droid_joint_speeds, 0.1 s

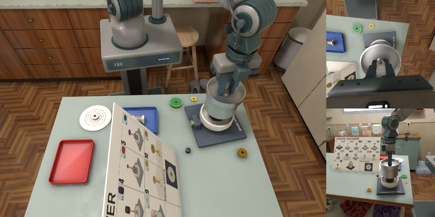R joints -23 27 7 95 -4 58 29, 523 243 176, 1 0 -100, -3 100 0, 23. Torso joints 526. Base. Camera 892 -24 627, -59 13 -80, 20 98 1

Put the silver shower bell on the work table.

[0.01, -0.15, 0.01, -0.22, 0.03, 0.37, -0.03, 0.99, 0.000, 0.000, 0.000, 0.00]
